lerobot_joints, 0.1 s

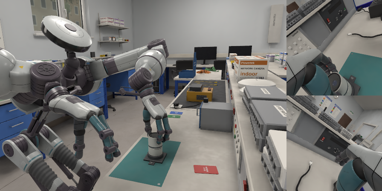R joints 64 114 -28 139 49 -54 77, 585 -483 194, 28 -16 -95, 91 -28 31, 119, tips 21 -14 152, 30 130 154, 6 130 154. L joints 146 24 -108 118 65 -58 72, 649 -130 97, 1 1 -100, -84 55 0, 50, tips 21 -21 153, 34 -92 155, 9 -91 154. Torso joints 286. Base. Camera 877 -919 458, -32 92 -22, 94 33 -2
{"right_j1.pos": 64.4, "right_j2.pos": 114.4, "right_j3.pos": -28.3, "right_j4.pos": 138.5, "right_j5.pos": 49.1, "right_j6.pos": -53.8, "right_j7.pos": 77.5, "right_grip.pos": 100, "right_thumb_x.pos": 21.4, "right_thumb_y.pos": -13.6, "right_thumb_z.pos": 151.9, "right_index_x.pos": 29.9, "right_index_y.pos": 129.6, "right_index_z.pos": 153.6, "right_middle_x.pos": 5.8, "right_middle_y.pos": 130.3, "right_middle_z.pos": 154.5, "left_j1.pos": 145.8, "left_j2.pos": 23.7, "left_j3.pos": -107.6, "left_j4.pos": 118.3, "left_j5.pos": 65.1, "left_j6.pos": -57.9, "left_j7.pos": 72.4, "left_grip.pos": 42, "left_thumb_x.pos": 20.9, "left_thumb_y.pos": -21.3, "left_thumb_z.pos": 153.0, "left_index_x.pos": 33.8, "left_index_y.pos": -91.6, "left_index_z.pos": 154.6, "left_middle_x.pos": 8.8, "left_middle_y.pos": -91.0, "left_middle_z.pos": 154.3, "t1.pos": 285.9, "forward.pos": 0.0, "left.pos": 0.0, "turn_left.pos": 0.0}

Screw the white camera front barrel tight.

{"right_j1.pos": 64.4, "right_j2.pos": 114.4, "right_j3.pos": -28.2, "right_j4.pos": 138.5, "right_j5.pos": 49.2, "right_j6.pos": -54.0, "right_j7.pos": 77.4, "right_grip.pos": 100, "right_thumb_x.pos": 21.2, "right_thumb_y.pos": -13.5, "right_thumb_z.pos": 151.9, "right_index_x.pos": 30.0, "right_index_y.pos": 129.5, "right_index_z.pos": 153.6, "right_middle_x.pos": 5.7, "right_middle_y.pos": 130.2, "right_middle_z.pos": 154.5, "left_j1.pos": 144.7, "left_j2.pos": 26.8, "left_j3.pos": -107.6, "left_j4.pos": 116.0, "left_j5.pos": 73.3, "left_j6.pos": -46.3, "left_j7.pos": 49.1, "left_grip.pos": 29, "left_thumb_x.pos": 22.3, "left_thumb_y.pos": -38.5, "left_thumb_z.pos": 150.1, "left_index_x.pos": 32.7, "left_index_y.pos": -83.0, "left_index_z.pos": 153.4, "left_middle_x.pos": 8.8, "left_middle_y.pos": -82.6, "left_middle_z.pos": 152.1, "t1.pos": 285.5, "forward.pos": 0.0, "left.pos": 0.0, "turn_left.pos": 0.0}
